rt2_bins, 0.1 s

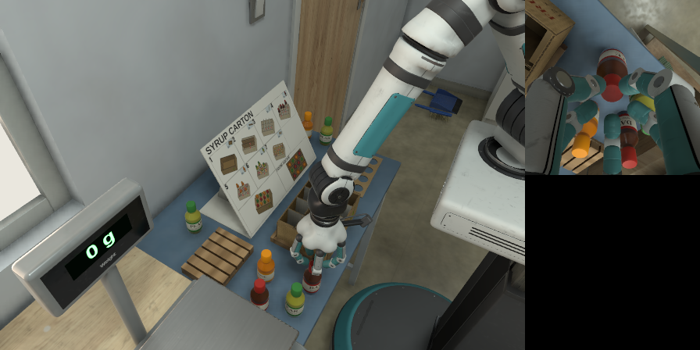R 353 309 131, 0 0 -100, 21 98 0, 32, tips 0 -24 147, 23 -7 147, 14 19 146, -14 19 146, -23 -7 147. Base. Camera 201 803 870, 38 -62 -69, -85 -53 1

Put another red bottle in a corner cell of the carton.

0 129 128 123 128 128 128 203 128 128 128 128 128 128 128 128 128 128 128 128 128 128 128 128 128 128
